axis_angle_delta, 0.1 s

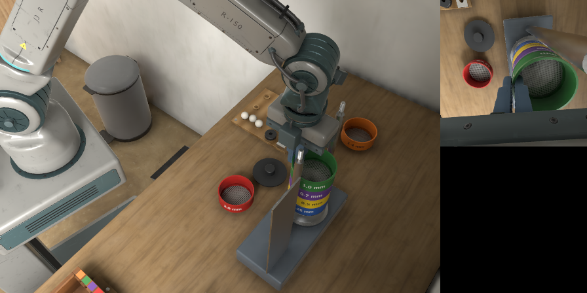R 416 -403 196, 0 0 -100, 22 -98 0, 3. Base. Camera 58 -698 822, 33 51 -79, 80 -60 -5

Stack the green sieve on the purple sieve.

position: 0.0 0.0 -0.1; rotation: 0.13 -0.96 -0.25 0.1; gripper: 1.8
base: 0.0 0.0 0.0
